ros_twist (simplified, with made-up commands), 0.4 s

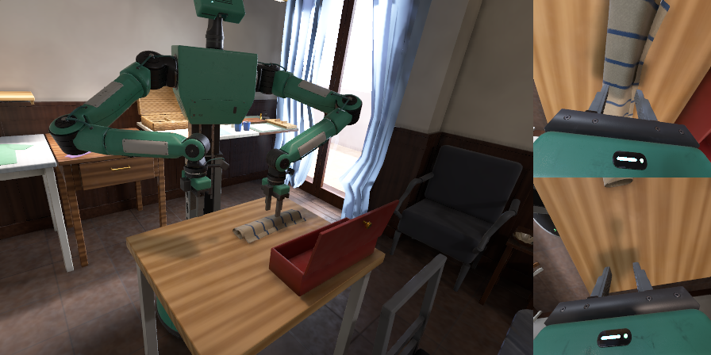R 515 -170 145, 0 0 -100, 97 25 0, 41. L 468 136 70, 0 0 -100, 97 26 0, 48. Base. Camera 1326 -336 605, -83 42 -38, 41 91 9

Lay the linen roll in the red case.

right_twist: {linear: {x: 0.000, y: 0.000, z: 0.000}, angular: {x: 0.00, y: 0.00, z: 0.00}}
right_gripper: {position: 0.045}
left_twist: {linear: {x: 0.000, y: -0.002, z: -0.022}, angular: {x: 0.00, y: 0.01, z: 0.00}}
left_gripper: {position: 0.090}
cmd_vel: {linear: {x: 0.000, y: 0.000}, angular: {z: 0.000}}
